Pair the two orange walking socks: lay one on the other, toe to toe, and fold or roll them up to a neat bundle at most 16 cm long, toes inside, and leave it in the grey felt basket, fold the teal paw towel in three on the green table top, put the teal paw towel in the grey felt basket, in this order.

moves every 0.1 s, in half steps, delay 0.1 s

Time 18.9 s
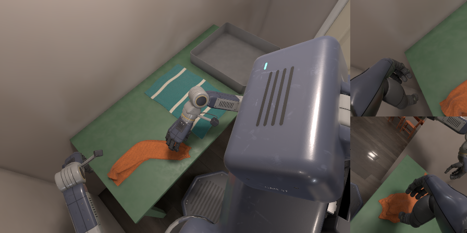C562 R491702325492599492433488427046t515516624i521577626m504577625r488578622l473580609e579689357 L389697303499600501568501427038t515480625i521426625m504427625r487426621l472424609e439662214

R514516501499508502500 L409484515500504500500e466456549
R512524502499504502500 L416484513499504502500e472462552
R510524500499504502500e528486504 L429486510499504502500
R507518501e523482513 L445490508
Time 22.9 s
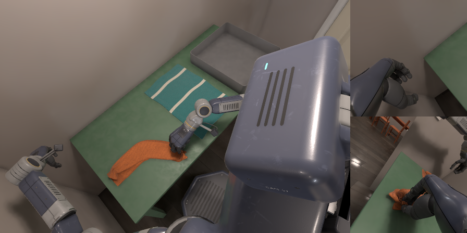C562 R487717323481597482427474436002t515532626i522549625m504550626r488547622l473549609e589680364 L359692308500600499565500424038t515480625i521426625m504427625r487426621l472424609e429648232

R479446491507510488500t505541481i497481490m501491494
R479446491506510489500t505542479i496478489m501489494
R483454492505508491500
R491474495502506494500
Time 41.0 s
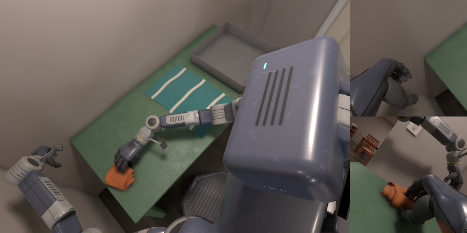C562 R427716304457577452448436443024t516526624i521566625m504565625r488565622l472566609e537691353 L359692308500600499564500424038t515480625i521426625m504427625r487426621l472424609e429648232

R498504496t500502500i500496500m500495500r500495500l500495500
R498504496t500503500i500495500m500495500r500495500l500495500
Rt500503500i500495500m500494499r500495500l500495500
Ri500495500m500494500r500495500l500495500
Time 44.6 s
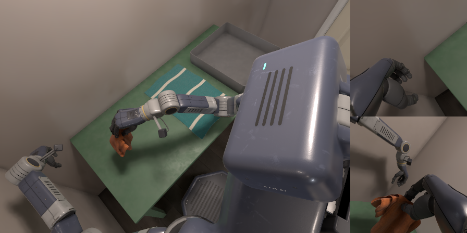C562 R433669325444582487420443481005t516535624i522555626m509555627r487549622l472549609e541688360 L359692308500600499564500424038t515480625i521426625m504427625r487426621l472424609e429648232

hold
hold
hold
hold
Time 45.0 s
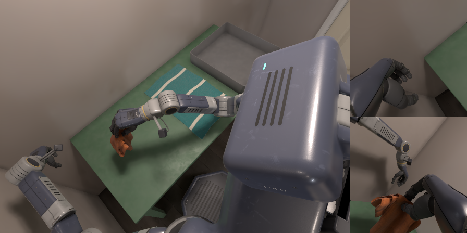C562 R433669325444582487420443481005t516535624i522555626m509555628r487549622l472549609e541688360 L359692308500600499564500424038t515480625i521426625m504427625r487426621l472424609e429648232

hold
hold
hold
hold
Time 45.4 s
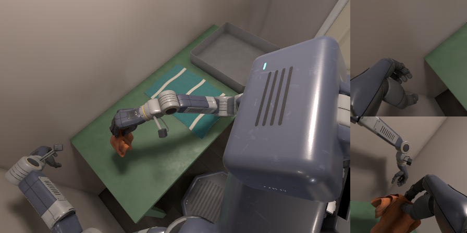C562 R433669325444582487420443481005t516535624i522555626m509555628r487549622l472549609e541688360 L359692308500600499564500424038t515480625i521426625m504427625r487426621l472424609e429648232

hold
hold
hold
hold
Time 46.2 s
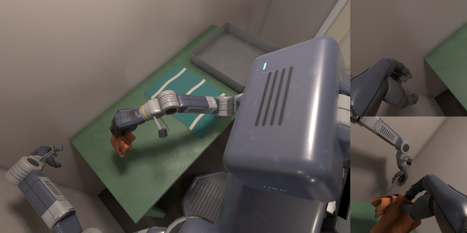C562 R433669325444582487420443481005t516535624i522555626m509555628r487548622l472549609e541688360 L359692308500600499564500424038t515480625i521426625m504427625r487426621l472424609e429648232

hold
hold
hold
hold
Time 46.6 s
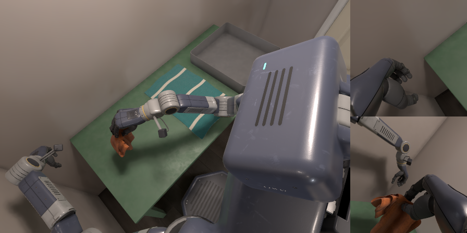C562 R433669325444582487420443481005t516535624i522555626m509555628r487548622l472549609e541688360 L359692308500600499564500424038t515480625i521426625m504427625r487426621l472424609e429648232

hold
hold
hold
hold
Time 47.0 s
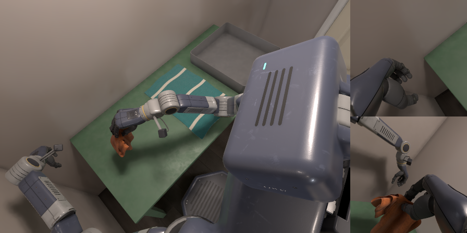C562 R433669325444582487420443481005t516535624i522555626m509555628r487548622l472549609e541688360 L359692308500600499564500424038t515480625i521426625m504427625r487426621l472424609e429648232

hold
hold
hold
hold
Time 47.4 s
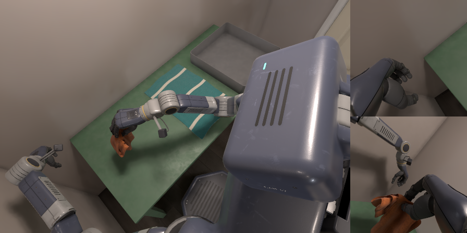C562 R433669325444582487420443481005t516535624i522555626m509555628r487548622l472549609e541688360 L359692308500600499564500424038t515480625i521426625m504427625r487426621l472424609e429648232

hold
hold
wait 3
B499497500
B496490499
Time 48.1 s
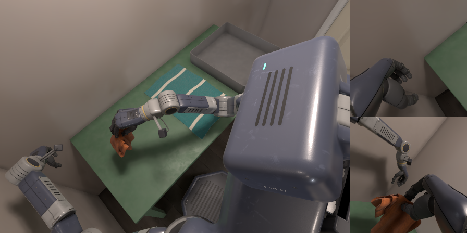C562 R433669325444582487420443481005t516535624i522555626m509555628r487548622l472549609e541688360 L359692308500600499564500424038t515480625i521426625m504427625r487426621l472424609e429648232

R506498502 B492482499
B488474499
B485467498
B482460497
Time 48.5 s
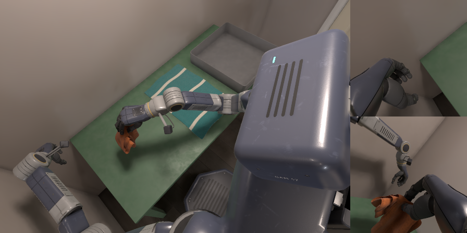C562 R441669330444582487420443482005t516535624i522555626m509555628r487548622l472549609e552688367 L367692314500600500564500423038t515480625i521426625m504427625r487426621l472424609e439648239

B480454497
B478448497
B476444497
B474441496
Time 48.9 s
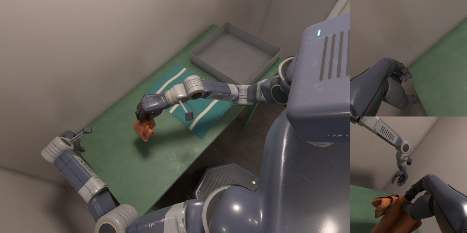C562 R461669344444582488420443482005t516535624i522555626m509555628r487548622l472549609e573688380 L387692328500600500564500423038t515480625i521426625m504427625r487426621l472424609e459648253

B473438496
B472437496
B472437496
B472437496
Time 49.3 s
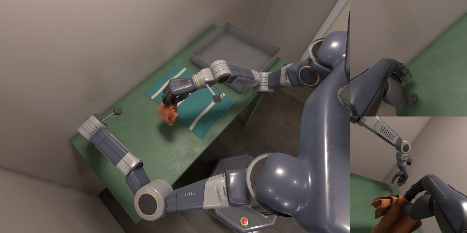C562 R484669359444582488420443483005t516535624i522555626m509555628r487548622l472549609e593688392 L409692344500600499563500422038t515480625i521426625m504427625r487426621l472424609e478648266

B473438497
B474442497
B476446497
B478450497
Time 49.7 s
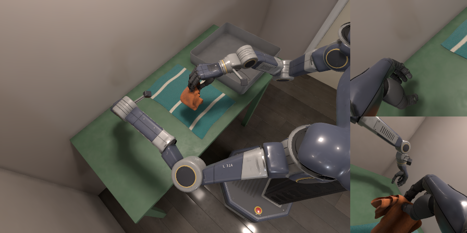C562 R510669375444582489420442484005t516535624i522555626m509555628r487548622l472549609e619688407 L435692361500600499562500421038t515480625i521426625m504427625r487426621l472424609e502648283

B481456497
B484463497
B487469498
B490476499
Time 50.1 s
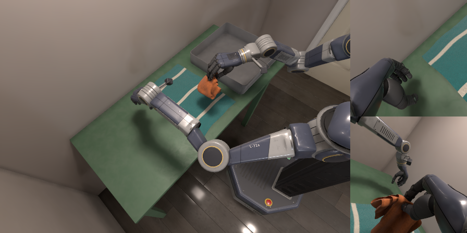C562 R530668388443582489420442485005t516535624i522555626m509555628r487548622l472549609e638688418 L455692374500600499561500421038t515480625i521426625m504427625r487426621l472424609e521648295

B493484499
B496493499
hold
hold
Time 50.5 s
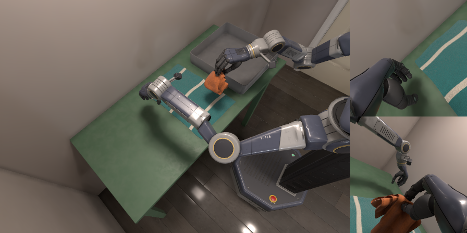C562 R537669392443582489420442485005t516535624i522555626m509555628r487548622l472549609e646688422 L462692379500600499561500421038t515480625i521426625m504427625r487426621l472424609e528648299

hold
hold
hold
hold
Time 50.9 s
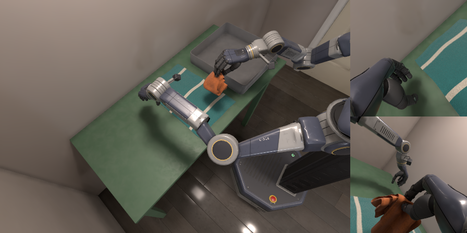C562 R536669391444582489419443485005t516535624i522555626m509555628r487548622l472549609e646688422 L461692378500600500561500421038t515480625i521426625m504427625r487426621l472424609e527648299

hold
hold
hold
hold
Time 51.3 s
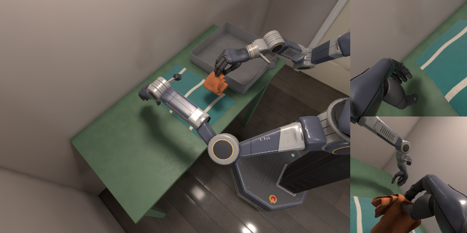C562 R536669392444582489419443485005t516535624i522555626m509555628r487548622l472549609e646688422 L461692378500600499561500421038t515480625i521426625m504427625r487426621l472424609e528648299

R502498504
R504498524500504500500 L503498502
R506498548500510497500 L506500505
R505498571500516497500 L507502508
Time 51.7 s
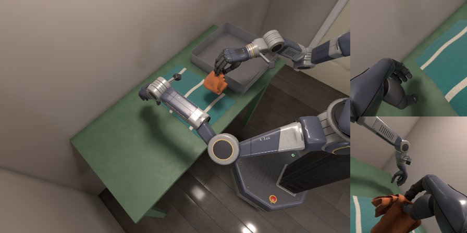C562 R536669394444582490419443486005t516535624i522555626m509555628r487548622l472549609e646688422 L461692379500600500561500421038t515480625i521426625m504427625r487426621l472424609e528648299

R506498586500518497500 L507502508502498501500
R507500595500520497500 L507502508
R507500597501522496500 L508502509
R505498596499522494500 L510504510
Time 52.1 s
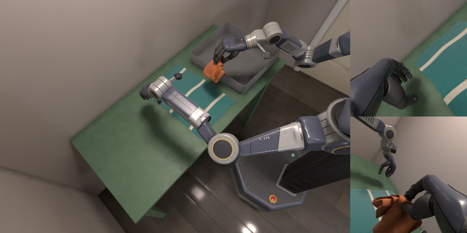C562 R537669412445583497417445497005t516535624i522555626m509555628r487548622l472549609e649687424 L462693380500600500562500421038t515480625i521426625m504427625r487426621l472424609e528649300

R505498596498520496500e506484525 L510504510500498500500
R505498596500520497500e506482525 L510504513
R507498597501522496500e501482524 L512504514502498501500
R507498597501522496500 L510506513
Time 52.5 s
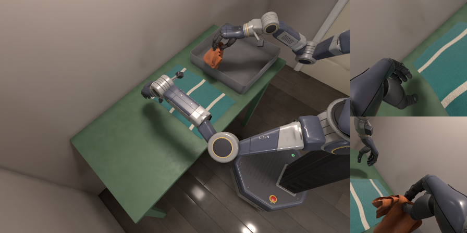C562 R538669434448585505416448511005t515535624i522555626m509555628r487549622l472549609e650684429 L464694383500600500562500422038t515480625i521426625m504427625r487426621l472424609e528649301

R505498596500522497500 L510506513502498501500
R505498596500522497500 L509506515
R504500595501522496500 L510504513502498501500
R503504589501524496500 L508504512
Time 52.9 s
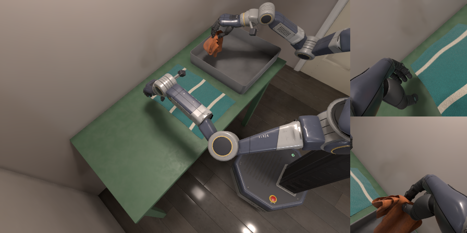C562 R539669458453587514417451526005t515535624i522554626m510555628r487549622l472549609e649679435 L465696387499600501563502423038t515480625i521426625m504427625r487426621l472424609e529651303

R503512579501524496500 L510504510500498500500
R505538565500516497500 L510504510500498500500
R506566551e513508493 L508504509
R512586527e523522480 L507502511502498501500
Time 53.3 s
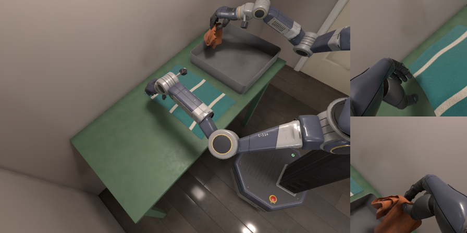C562 R539673474457588520420453537005t514535624i522554626m510555628r487549622l472549609e648678435 L467697389499600501564502424038t515480625i521426625m504427625r487426621l472424609e529651304

R516594502e525534466 L508502509
R526594487 L508502506
R535588482 L506502505
R544578476 L506502505502498501500
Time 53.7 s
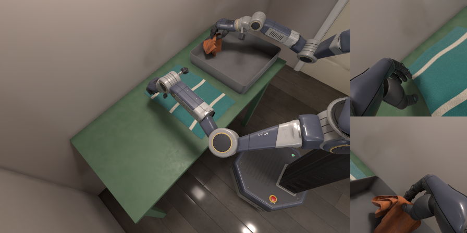C562 R543693476457588520420453538005t514535624i522554626m510555628r487549622l472549609e654685428 L468698391498600502565503424038t515480625i521426625m504427625r487426621l472424609e529652305

R550570476 L505502507
R549558477 L505502507
R543544478
R534532483 L505500504
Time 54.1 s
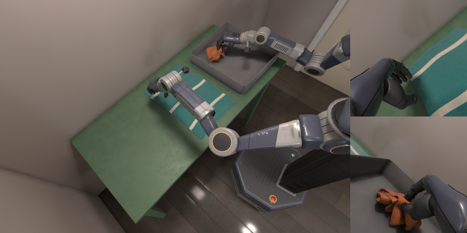C562 R553709472457588520420453538005t514535624i522554626m510555628r487549622l472549609e662693415 L469699393498600503566504425038t515480625i521426625m504427625r487426621l472424609e529652306

R526522487t505538482i498478490m495485493 L505500504
R519512492t504525490i499488495m495494496r500506501l498507501
R512502494t502500499i500509500m497510498r499521502l497520502
R508498496t502482500i500526500m500519498r500527500l500528500
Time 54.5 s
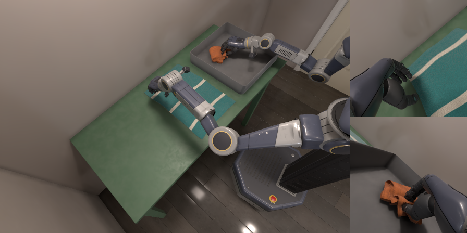C562 R558714469457588520420452537005t513535624i521555626m504556628r487550622l472551610e666696408 L469699394498600503566504425038t515480625i521426625m504427625r487426621l472424609e529652306

R507496498t501477500i499522499m500517498r500520499
R507492498t500478500i499519498m500517498r502508498
R505492497t500491500i500506499m500509500r501506499l501507499
R505496497t500498500i500501500m500504500
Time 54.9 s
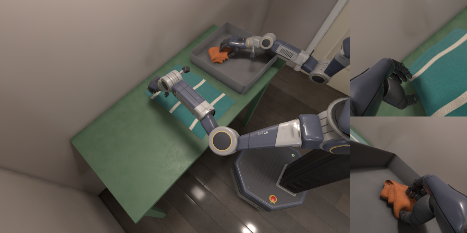C562 R560713468457588520420453538046t515516624i521578625m504575625r487575622l472578610e666696407 L469699394498600503566504425038t515480625i521426625m504427625r487426621l472424609e529652306

Rr500504500
Rt500501500
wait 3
R501498498
R500498497
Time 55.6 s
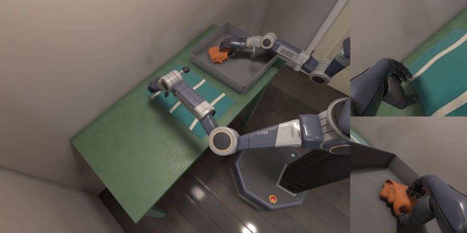C562 R560713468457588520420453538051t515514624i521580625m504580625r488579622l472582609e666696407 L469699394498600503566504425038t515480625i521426625m504427625r487426621l472424609e529652306

hold
hold
hold
R513486493 L501502498
R526470487t500504500i500496500m500496500r500496500l500496500 L501504498
